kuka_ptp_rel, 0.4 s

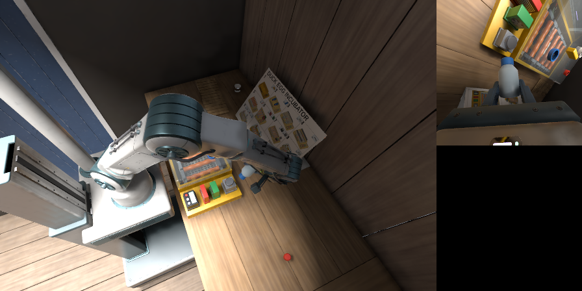R joints 42 35 21 103 17 63 -67, 496 -105 172, -9 53 -84, -53 69 49, 40. Torso joints 544. Base. Camera 234 -402 881, 21 51 -83, 92 -38 0

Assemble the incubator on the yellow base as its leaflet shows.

PTP_REL {A1 19.57, A2 -10.77, A3 15.85, A4 19.59, A5 18.83, A6 -3.81, A7 -40.04}
GRIP(30.7)
